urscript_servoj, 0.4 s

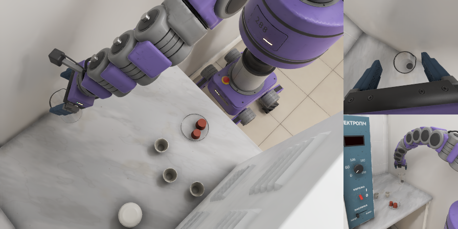R joints -7 22 6 13 -55 12 -100, 807 -134 1020, 48 -47 -74, -71 -70 -1, 88. Torso joints 171. Camera 812 223 1704, -27 -21 -94, -79 60 9
servoj([-0.1239, 0.3919, 0.0966, 0.2304, -0.9665, 0.2174, -1.7394])
rq_move(17)
set_torso([0.171])

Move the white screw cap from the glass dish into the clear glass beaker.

servoj([-0.1279, 0.3326, 0.0607, 0.2860, -1.0055, 0.2283, -1.6247])
rq_move(0)
